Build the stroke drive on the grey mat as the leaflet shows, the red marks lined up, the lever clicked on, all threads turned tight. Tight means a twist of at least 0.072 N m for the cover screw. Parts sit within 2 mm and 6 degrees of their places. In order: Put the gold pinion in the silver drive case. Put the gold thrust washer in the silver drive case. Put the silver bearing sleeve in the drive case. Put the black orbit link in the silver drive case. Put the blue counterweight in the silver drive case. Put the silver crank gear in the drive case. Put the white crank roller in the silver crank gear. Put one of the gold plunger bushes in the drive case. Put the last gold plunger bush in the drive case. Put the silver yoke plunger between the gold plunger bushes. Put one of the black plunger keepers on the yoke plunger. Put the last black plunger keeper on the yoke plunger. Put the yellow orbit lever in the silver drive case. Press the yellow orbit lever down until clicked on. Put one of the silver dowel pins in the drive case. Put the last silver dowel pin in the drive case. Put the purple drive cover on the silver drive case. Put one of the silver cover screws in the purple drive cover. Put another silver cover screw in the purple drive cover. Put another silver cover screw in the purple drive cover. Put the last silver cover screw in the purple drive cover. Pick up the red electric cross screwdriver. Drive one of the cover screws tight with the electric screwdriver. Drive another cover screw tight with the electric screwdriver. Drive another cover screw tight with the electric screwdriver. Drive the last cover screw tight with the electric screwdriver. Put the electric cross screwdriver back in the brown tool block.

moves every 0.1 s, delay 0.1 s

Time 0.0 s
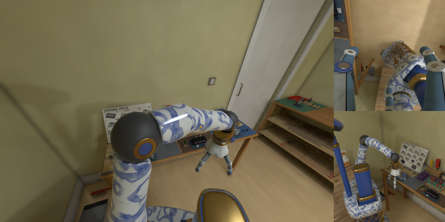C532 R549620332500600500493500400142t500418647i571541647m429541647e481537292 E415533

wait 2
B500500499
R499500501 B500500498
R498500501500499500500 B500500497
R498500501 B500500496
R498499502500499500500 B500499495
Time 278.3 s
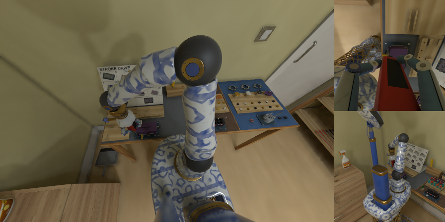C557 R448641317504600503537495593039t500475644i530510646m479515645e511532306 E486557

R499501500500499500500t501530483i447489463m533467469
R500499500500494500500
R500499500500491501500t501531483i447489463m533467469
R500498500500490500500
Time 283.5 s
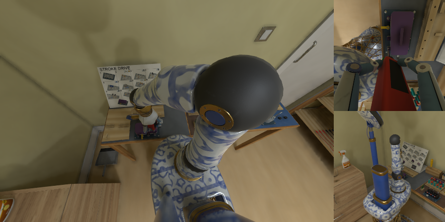C557 R475640320507600503540495591038t500476644i524515646m473507644e518525278 E486557

hold
hold
hold
Ri456476465m542482469
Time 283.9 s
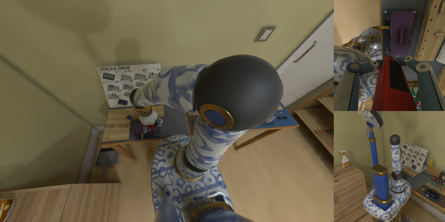C557 R475641320507600503540495592038t500476644i527513646m476510644e518525278 E486557

Ri452480464m538478470
R500504500i449483464m535474471
Ri448485465m534472471
hold
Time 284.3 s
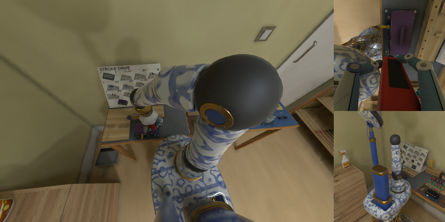C557 R475641321507600503538495592038t500477643i531509646m479514644e518525278 E486557

Ri448486465m533471471
R500504499
Ri447487464m533470470
hold
R500504499500502500500t501528484i446488464m533469470
R501502499500498500500
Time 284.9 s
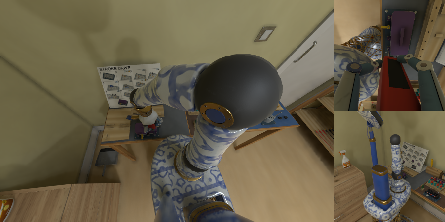C557 R475641321507600503537495593038t500477643i531510646m479513644e518525278 E486557

R501500499500494501500t501528484i446489464m532468470
R501499498500491501500
R501499498500490500500
R501497499500495500500t501528483i448486462
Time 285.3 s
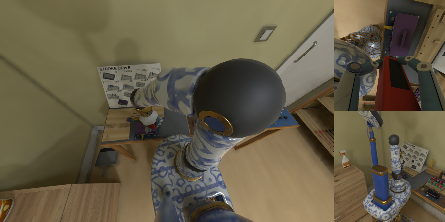C557 R475640320506600504524495597038t500477643i527515646m476509644e517525276 E486557

R501493499t501528483
R501485499t501529483i450485463m537473469e492501476
R502475500i457474465m543483468
R503461505501502500500
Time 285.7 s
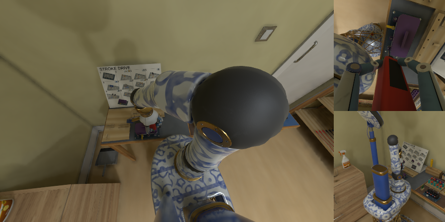C557 R476639319506600503520496598038t500476644i525515647m473506645e517525272 E486557

R506451513
R516471529501500500500
R525487547500497500500
R530494554500496500500
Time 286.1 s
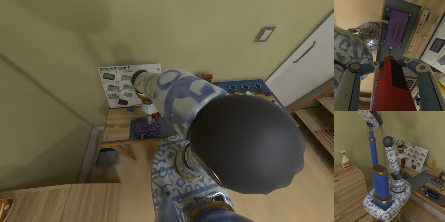C557 R481625330505600505519495598036t500479643i523516646m472504645e515526263 E486557

R532496554501495500500
R531497554501494500500i460472466m545487468
R531497555501494500500
R531497555501494501500
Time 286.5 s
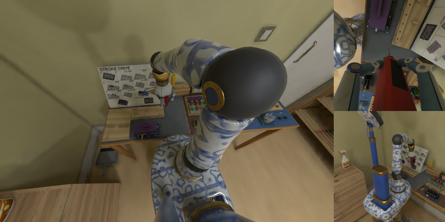C557 R492624351504600504512495599036t500479643i523516646m472504645e521525282 E486557

R531497554502494501500
R531497555502493500500
R530497555502493500500
R531497555501494500500e524519541
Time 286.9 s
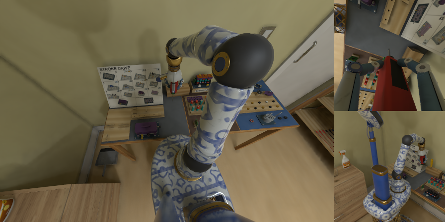C557 R507623378502600506501494600036t500478643i523516646m473504645e531530301 E486557

R532497555501494500500m546488468e523523541
R530497553502495500500e518525538
R528497551502495500500e514527536
R525498545502496500500
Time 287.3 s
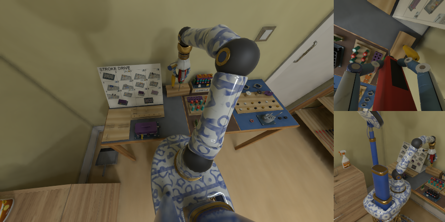C557 R518622399501600506494494600036t500479643i524515646m473505645e540539319 E486557

R521500537502497500500
R514504525
R507508514501499500500
R503505507
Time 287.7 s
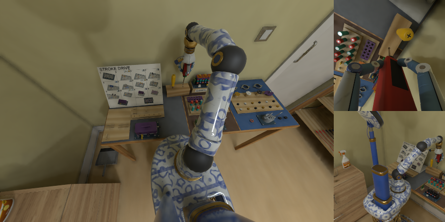C557 R527623416501600507489493599036t500479643i524515646m473505645e543550331 E486557

R501501502
Rt500527484i460472465
hold
hold
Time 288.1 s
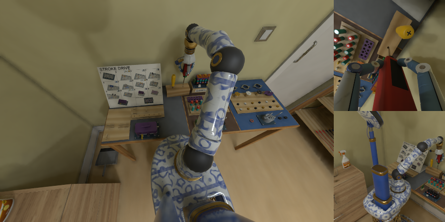C557 R528625417501600508489493599036t500478643i524515646m473505645e544551333 E486557

hold
R498499499500499498500
R496500498500498496500
R497503498
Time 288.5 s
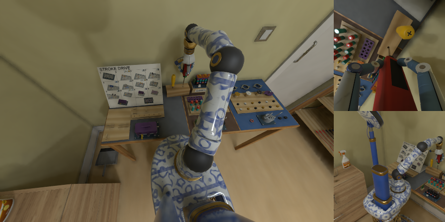C557 R528625417502600508488493599036t500478643i524515646m473505645e543551333 E486557

R499505499500499499500
R500507499
R500509499
R500514500
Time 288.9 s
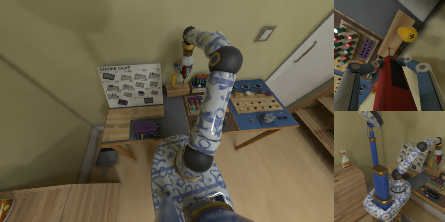C557 R527627416504600508486493599036t500478643i524515646m473505645e542551333 E486557

R500519500
R500522500
R500523500
R500520500
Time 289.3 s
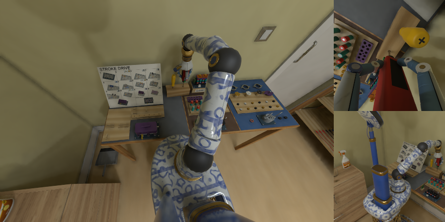C557 R527637416504600508486493599036t500478643i525515646m473505645e543553335 E486557

R500515500
R500508499
hold
hold
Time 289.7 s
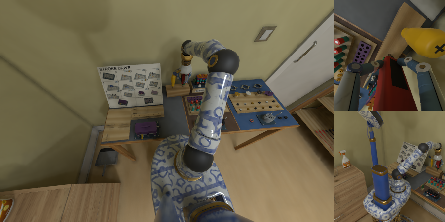C557 R527643416504600508486493599036t500478643i525515646m473505645e543555336 E486557

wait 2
R500499500t500514493i476484486m525490487
Rt500499500i499500500m501500500
Ri501500500m500501500
R500499499t500499500i501500500m499501500
Rt500499500i501500500m500501500
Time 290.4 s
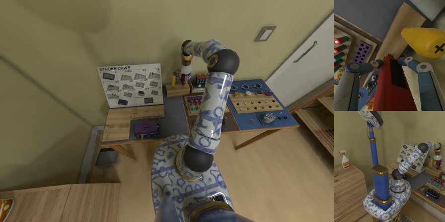C557 R527643416504600508486493599041t500476644i527516647m471506646e543555336 E486557

Rt500498500i501501500m499501500
Rt500490501i506504499m494508500
Rt500489502i506504499m494511500
Rt500490502i504502499m497510500
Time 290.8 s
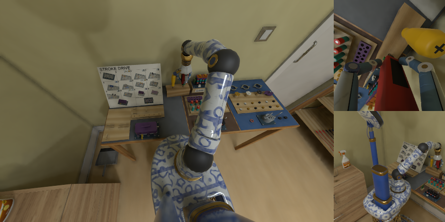C557 R527643416504600508486493599049t500471644i530518647m468510646e543555336 E486557

Ri502501500
R500494500t500497501
R500484500m501502501
R500473500
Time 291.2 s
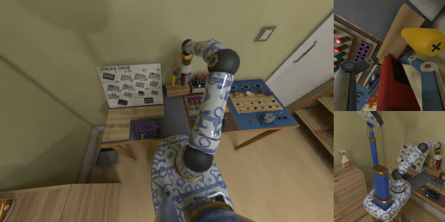C557 R527642416504600508486493599059t500463646i533519646m466518646e543555336 E486557

R500463500
R500457500e498492493
R500456499e498494495
R500459500e496495496
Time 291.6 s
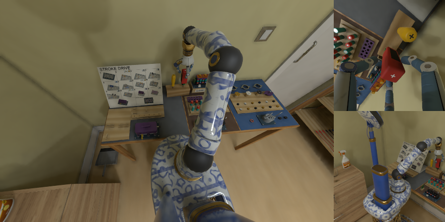C557 R527624416504600508486493599060t500462646i533519646m467519647e542551333 E486557

R499466500e496497498
R500477500
R501490499
R500498500
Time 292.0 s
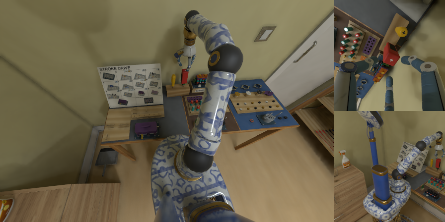C557 R527612416504600508486493599060t500462646i533519646m467519647e541549331 E486557

hold
hold
hold
hold
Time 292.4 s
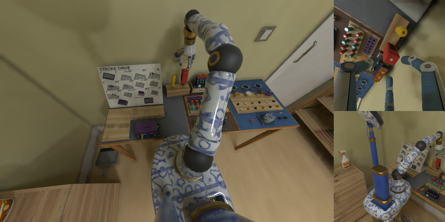C557 R527612416504600508486493599060t500462646i533519646m467519647e541549331 E486557

hold
hold
hold
hold
